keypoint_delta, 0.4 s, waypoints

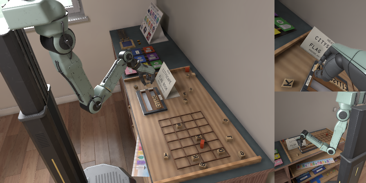R -27 882 1309, 0 100 1, 98 0 21, 12, tips 20 32 148, 21 74 150, 9 52 77, -13 50 69. Base. Camera 1802, -7 58 81, 99 12 0

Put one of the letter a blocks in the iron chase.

R525511434513500500490500495t501511498i501490497m500502499r500501499 B500500500
